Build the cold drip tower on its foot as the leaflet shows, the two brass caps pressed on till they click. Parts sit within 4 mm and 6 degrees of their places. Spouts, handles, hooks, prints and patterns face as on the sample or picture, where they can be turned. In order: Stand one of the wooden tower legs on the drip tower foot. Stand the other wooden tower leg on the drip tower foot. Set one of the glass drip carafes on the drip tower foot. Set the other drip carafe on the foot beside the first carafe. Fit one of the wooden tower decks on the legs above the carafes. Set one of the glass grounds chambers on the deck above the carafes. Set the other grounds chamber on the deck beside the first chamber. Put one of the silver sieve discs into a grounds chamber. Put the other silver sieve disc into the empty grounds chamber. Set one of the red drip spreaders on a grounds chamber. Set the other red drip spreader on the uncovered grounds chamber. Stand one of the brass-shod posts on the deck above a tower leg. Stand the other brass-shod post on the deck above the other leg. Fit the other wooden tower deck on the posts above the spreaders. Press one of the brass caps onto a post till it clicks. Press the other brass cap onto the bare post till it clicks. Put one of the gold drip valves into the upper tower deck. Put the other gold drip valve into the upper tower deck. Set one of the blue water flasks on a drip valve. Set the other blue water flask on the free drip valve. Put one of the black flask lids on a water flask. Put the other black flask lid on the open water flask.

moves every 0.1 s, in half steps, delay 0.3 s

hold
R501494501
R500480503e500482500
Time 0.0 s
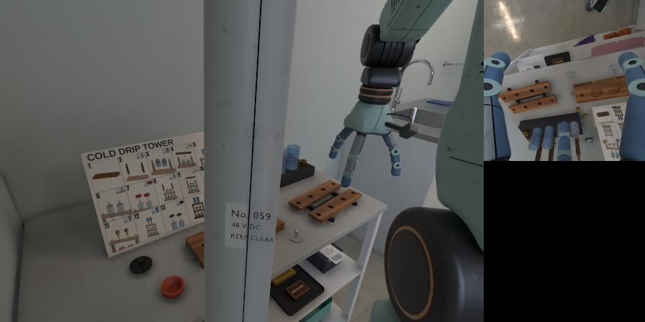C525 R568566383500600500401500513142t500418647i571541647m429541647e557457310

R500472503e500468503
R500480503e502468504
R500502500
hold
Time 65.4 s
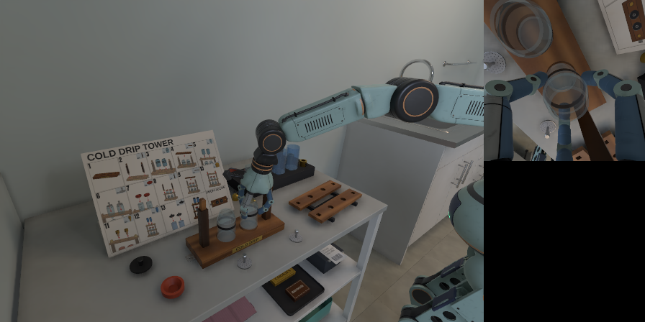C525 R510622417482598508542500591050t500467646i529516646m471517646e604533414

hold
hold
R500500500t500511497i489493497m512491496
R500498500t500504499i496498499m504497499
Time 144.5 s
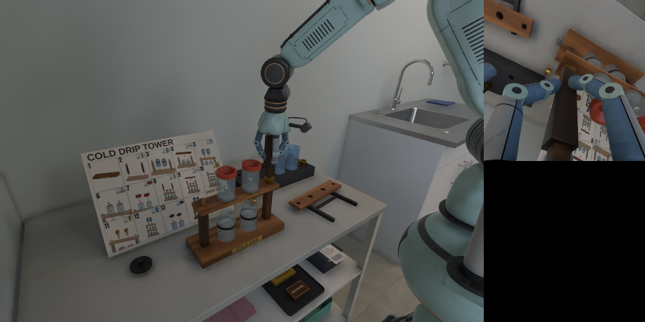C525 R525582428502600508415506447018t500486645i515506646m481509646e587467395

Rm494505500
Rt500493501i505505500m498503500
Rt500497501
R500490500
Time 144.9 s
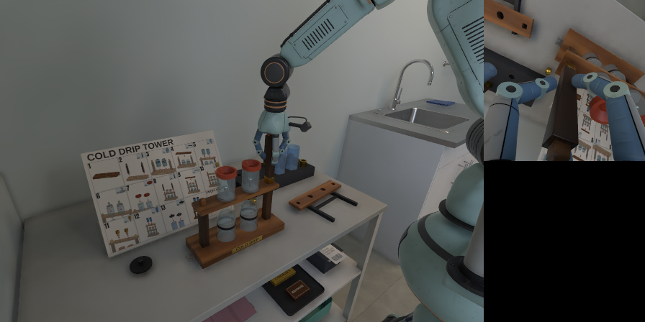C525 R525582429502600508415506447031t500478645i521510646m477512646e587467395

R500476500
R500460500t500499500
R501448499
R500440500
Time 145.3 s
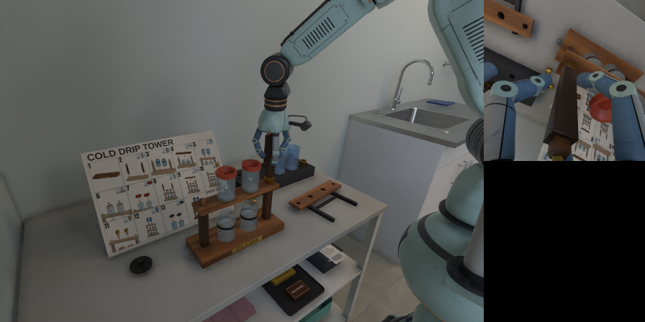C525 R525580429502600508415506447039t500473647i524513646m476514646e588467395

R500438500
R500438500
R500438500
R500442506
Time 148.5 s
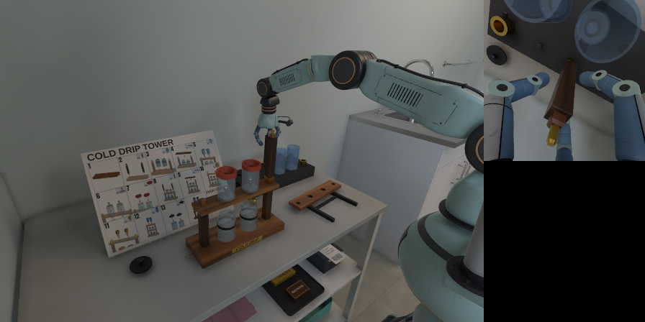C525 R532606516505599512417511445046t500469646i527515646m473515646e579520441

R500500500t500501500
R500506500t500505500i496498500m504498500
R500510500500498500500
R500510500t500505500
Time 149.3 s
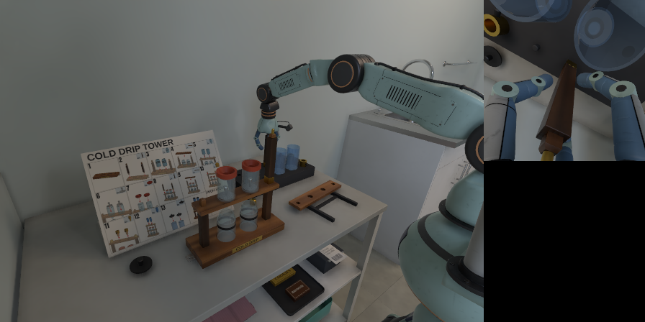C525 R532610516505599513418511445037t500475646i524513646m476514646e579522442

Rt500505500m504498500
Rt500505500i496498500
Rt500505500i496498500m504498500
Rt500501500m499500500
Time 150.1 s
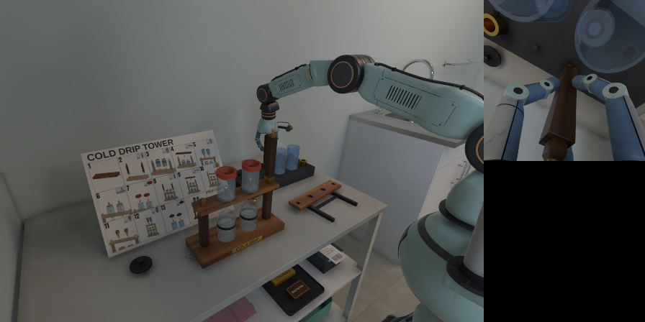C525 R532611516505599513418511444022t500484647i518510647m482510647e579522442

R500454497i486493492m515493492
R496442490500504500500t500509495i485493492m516493491
R484436471500512500500t500510495i484493492m517493491
R472436448500520500500
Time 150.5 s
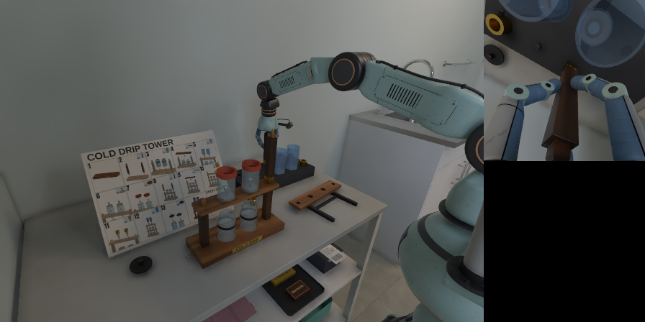C525 R532606516505599513418511444017t500487645i517508645m483508646e579521442

R463444429500526500500
R457450417500530500500
R454458412499532501500
R454464412497534500500
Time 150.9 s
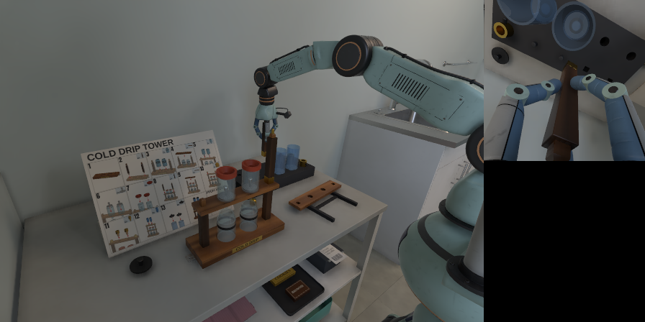C525 R528593508506599513412511453017t500487645i516508645m484508646e578511437

R450466411497534500500
R450470411499534501500
R449472409499534501500i483494492
R450474411499534501500
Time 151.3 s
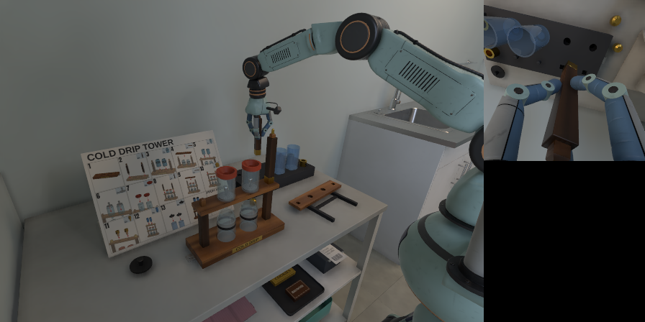C525 R518584489509599510403511476017t500487645i516508645m484508646e575500427

R447478411500534500500
R447478411500534500500
R446480409499532501500
R446480412499532501500m518494491
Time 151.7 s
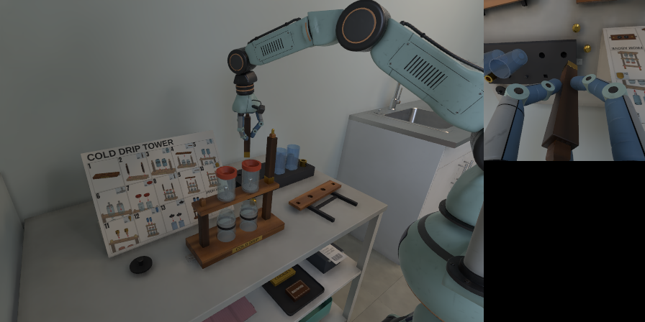C525 R507579469510599508400510502017t500487645i516509645m484508646e570495417

R446482412499534501500
R446482409499534501500
R446484409499534501500
R446484406499534501500
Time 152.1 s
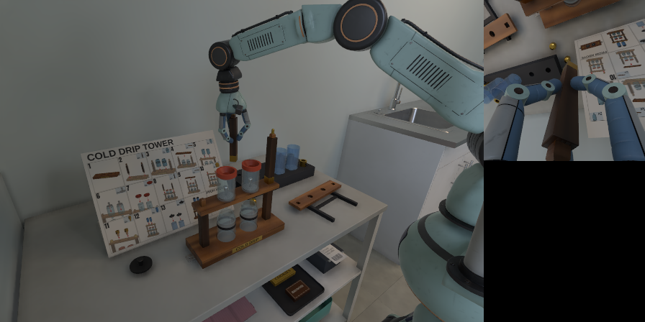C525 R495574449511599505404510526017t500487645i516509645m484509646e565494409

R449486406499534501500i482495491
R454484403499534501500
R465486403499532501500
R472486402499532501500
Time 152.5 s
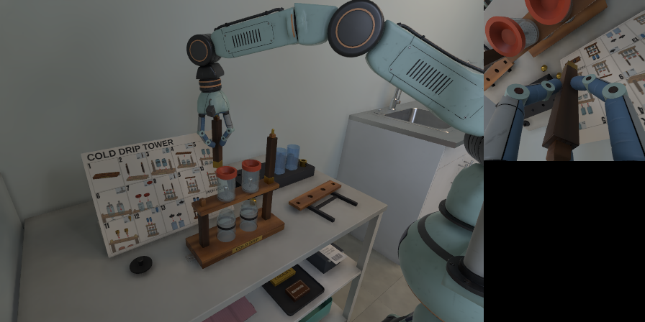C525 R483570429511599501414509550017t500488645i516509645m484509646e559497400

R485496406499532501500
R498506418499530501500
R503512439499522501500
R505514463500514500500t500508496m519494490
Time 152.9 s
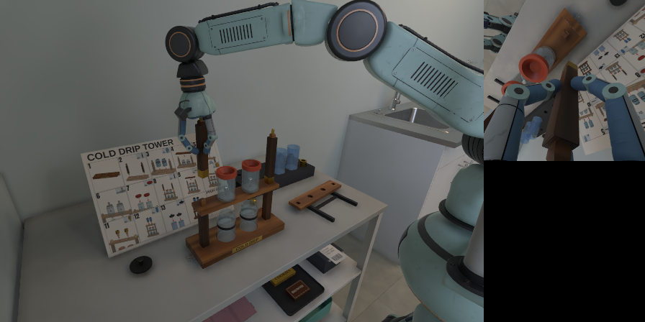C525 R476568407510599498429509569017t500488645i516509645m484509646e554498391

R504510484
hold
hold
hold
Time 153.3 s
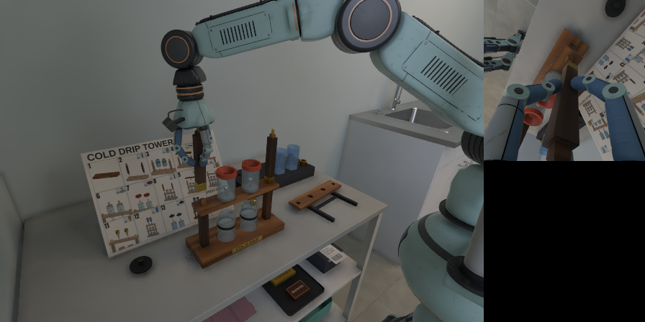C525 R477570396510599497440508579017t500488645i516509645m484509646e556494385

R501510499500502500500
R504522496
R504526496503502500500
R503524497503502500500
R500522497
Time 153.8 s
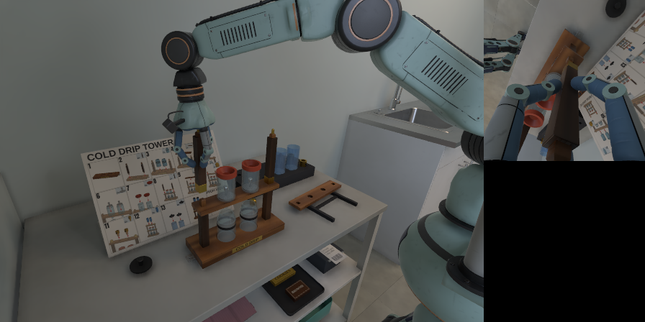C525 R477571395510599497440509580017t500488645i516509645m484509646e556494385

R501522499500502500500
R500522500
R500526500
R500530500499500499500t500507497m519495491
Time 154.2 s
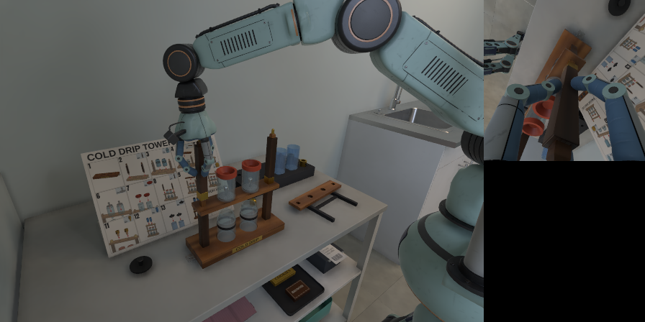C525 R478577395510599498441508581017t500488645i516509645m484509646e555495385

R499530501
R499528501
R500526500
Rt500510494i485492492m516491491
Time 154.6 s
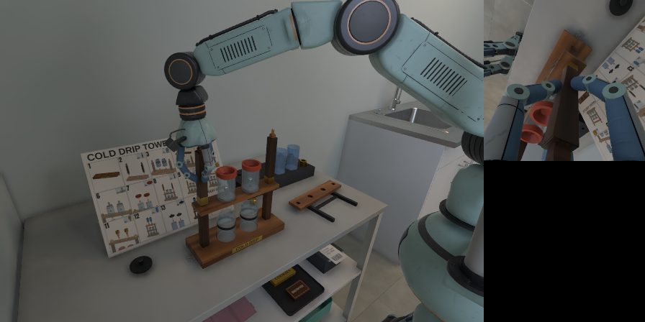C525 R478581395509600497442508581016t500488645i516509645m484509645e555496385

hold
hold
R500512500
R500502500500500500500t500507496i489495495m512495494
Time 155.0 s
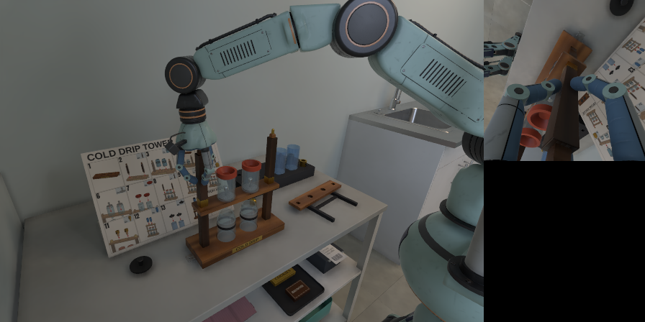C525 R478582395509600497442508581016t500488645i516508644m484508645e554496385

R500498500t500502499i496498498m504498498
R500496500t500499500i501500500m499501500
Rt500497500i502502500m498502500
Rt500495500i504503500m496503500
Rt500487501i508506501m493506501
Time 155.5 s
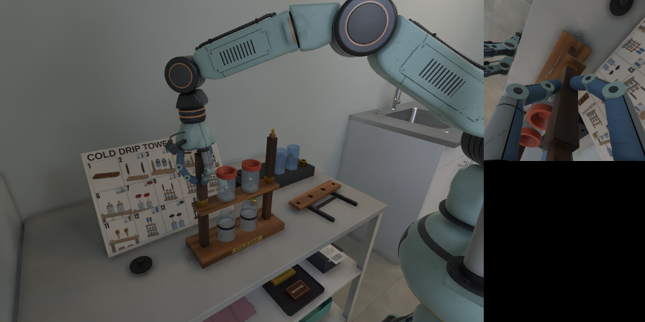C525 R478582395509600497442508581017t500487645i516508645m483507645e555496385

hold
Rt500492501i503503501m497503501
hold
R500492500t500499501
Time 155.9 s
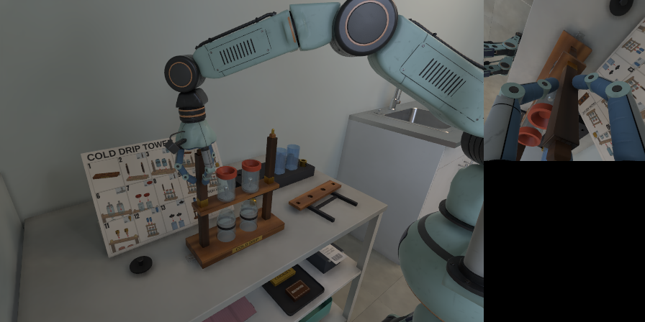C525 R477582395509600497442508581027t500481645i521510645m479510646e555496385

R500478500
R500462500
R500448500m500501500
R500440500
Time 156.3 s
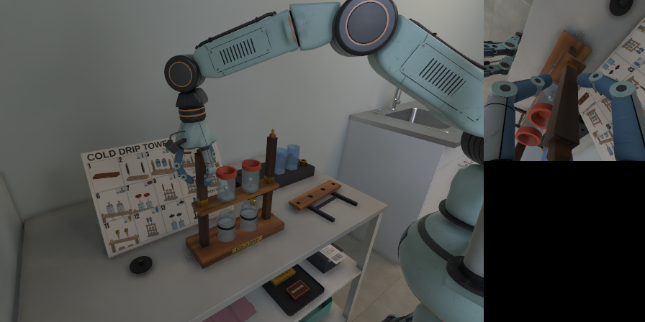C525 R478581395509600497442508581038t500473646i524514646m476513647e555496385

R501438499
R500438500
R500438500
R503442503
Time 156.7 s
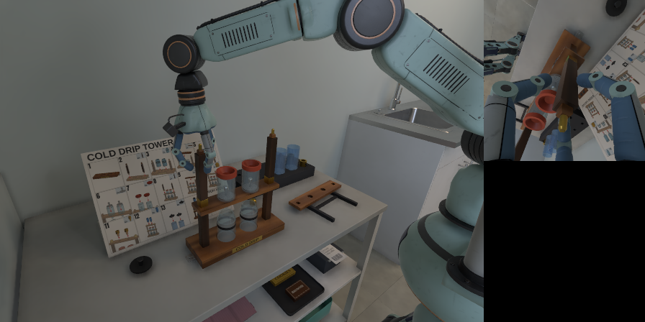C525 R478571395509600497442508581039t500473647i524513646m476514647e556493385

R507442504
R524444518
R545448534t500499500i501501501m499500500
R565456551500498500500t500487500i511507501m489506500
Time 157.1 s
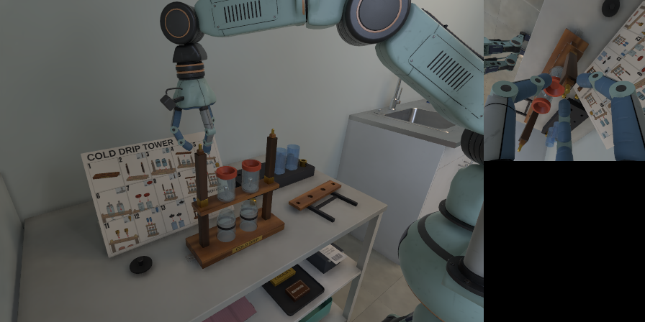C525 R478557395509600497442507581039t500473647i524513646m476514647e558490384

R578468561500498503500t500475500i521513501m479512500
R583482563t500474500i523513500m477513500
R583494566
R581508566501498501500
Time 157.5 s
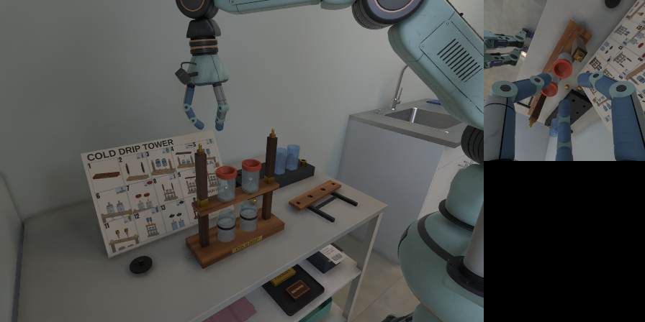C525 R487546402509600497441507581044t500470647i526515647m474515647e566481387

R579518568
R578528566
R576538565500498500500
R575548564501498501500
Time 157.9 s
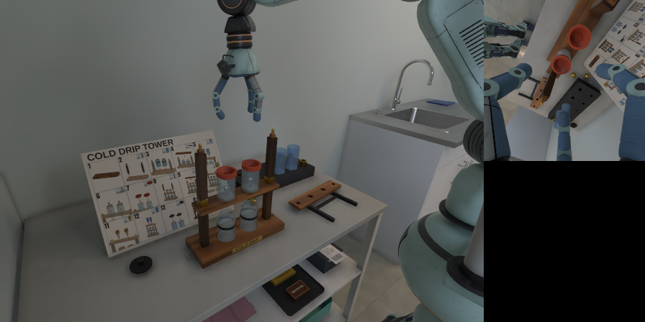C525 R504545416507600498440506580094t500445647i547527647m452527647e582469391

R572552561
R568558557501498501500
R566562558
R566566555
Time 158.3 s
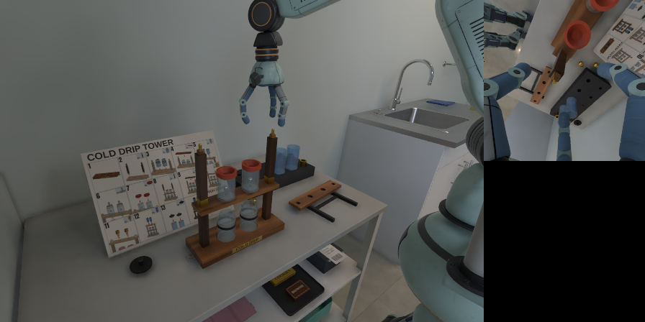C525 R521553431505600498439505579096t500444647i548528647m451528647e592464394

R563568552501498501500
R562572548
R562574548
R559576545501498501500
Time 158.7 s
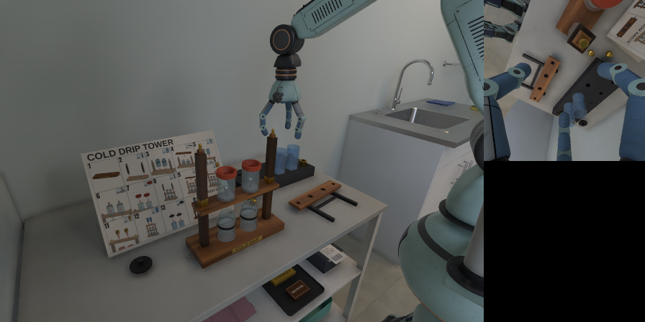C525 R536566443504600498439504579096t500444647i548528647m451528647e596464399

R558578544
R557582541501500501500
R556582540503500503500
R553586540503498503500
